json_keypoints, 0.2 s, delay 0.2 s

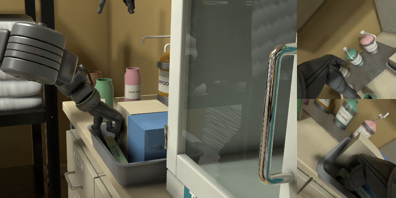R 426 -218 37, 3 0 -100, 100 0 3, 12, tips 13 22 104, 13 55 105, 5 38 52, -8 36 47, -19 35 43. L 511 6 356, 0 0 -100, -100 0 0, 81, tips 13 10 103, 18 -89 104, 3 -89 105, -11 -90 102, -24 -88 86. Camera 136 -1239 433, 35 90 -26, 93 -36 2
{"right": {"points": [421.7, -217.5, 157.0, 409.6, -217.9, 36.5, 441.6, -218.0, 37.6], "thumb": [12.8, 21.8, 104.5], "index": [12.9, 55.0, 105.3], "middle": [5.5, 37.9, 52.2], "ring": [-8.2, 35.6, 46.8], "little": [-18.5, 35.5, 42.9]}, "left": {"points": [511.5, 5.5, 475.9, 461.0, 5.7, 356.0, 561.6, 5.7, 355.9], "thumb": [12.6, 10.3, 103.3], "index": [17.7, -89.0, 104.3], "middle": [3.3, -89.5, 105.3], "ring": [-10.5, -90.1, 102.1], "little": [-23.6, -87.9, 85.7]}}

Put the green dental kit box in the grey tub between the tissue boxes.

{"right": {"points": [422.9, -217.6, 156.1, 411.2, -217.9, 35.7, 441.9, -218.0, 36.6], "thumb": [12.4, 21.3, 104.5], "index": [12.9, 55.2, 105.4], "middle": [5.5, 37.9, 52.1], "ring": [-8.2, 35.7, 46.6], "little": [-18.3, 35.5, 43.0]}, "left": {"points": [511.7, 5.5, 475.8, 461.3, 5.6, 355.9, 561.9, 5.7, 355.8]}}
